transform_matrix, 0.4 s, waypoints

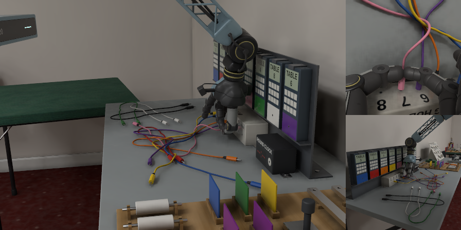R 802 20 26, -14 25 -96, -23 93 28, 0, tips 0 -11 159, 30 95 177, 0 9 162, -30 94 176. Base. Camera 705 -1193 411, -5 96 -27, 100 4 -3
matrix: -0.962 -0.234 -0.140 0.802 -0.263 0.931 0.253 0.020 0.071 0.280 -0.957 0.026; gripper: 0.000; thumb: 0.000 -0.011 0.159; index: 0.030 0.095 0.177; middle: 0.000 0.009 0.162; ring: -0.030 0.094 0.176
base: 0.000 0.000 0.000

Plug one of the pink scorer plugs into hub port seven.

matrix: -0.962 -0.240 -0.130 0.816 -0.266 0.930 0.254 0.023 0.060 0.279 -0.958 0.032; thumb: 0.000 0.009 0.145; index: 0.030 0.095 0.176; middle: 0.000 -0.022 0.138
